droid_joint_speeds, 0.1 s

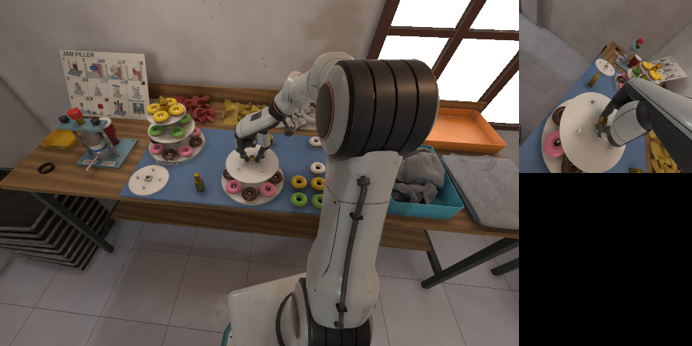R joints 12 17 106 24 70 -123, 583 30 130, -1 0 -100, 36 93 0, 7, tips 21 46 176, 22 86 178, 9 64 89, -14 60 80, -31 59 72. Torso joints 463. Base. Camera 17 138 726, 63 -15 -76, -23 -97 0

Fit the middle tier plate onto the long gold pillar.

[-0.01, 0.01, 0.00, 0.01, -0.02, 0.00, 1.00, -0.008, -0.098, 0.038, -0.016, 0.079, 0.038, 0.000, 0.000, 0.000, 0.000, 0.000, 0.000, 0.000, 0.000, 0.000, 0.000, 0.000, 0.000, 0.00]
